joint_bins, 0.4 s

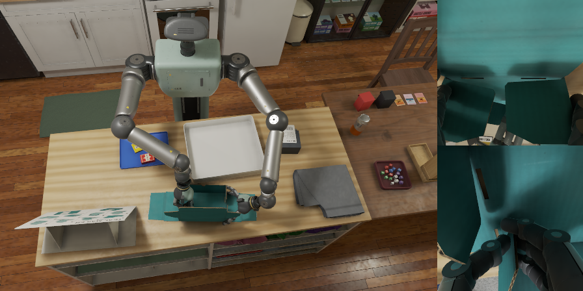R joints 95 11 -108 80 -67 -13 74, 656 -39 32, 37 -2 -93, 9 100 1, 0, tips 0 -7 144, 23 -1 143, 0 8 147, -23 2 146. L joints 92 30 -126 54 -29 63 -50, 659 169 30, -13 -72 -68, 98 -19 2, 126, tips 0 80 143, 23 -83 142, 0 -77 146, -23 -96 133. Torso joints 683. Base. Camera 1189 30 1584, -49 7 -87, 6 100 4

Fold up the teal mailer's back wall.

128 128 128 128 128 128 128 0 128 128 128 128 128 128 128 127 127 128 127 128 128 128 128 128 128 128 128 254 128 121 131 128 121 125 128 131 128 128 124 125 128 128 128 128
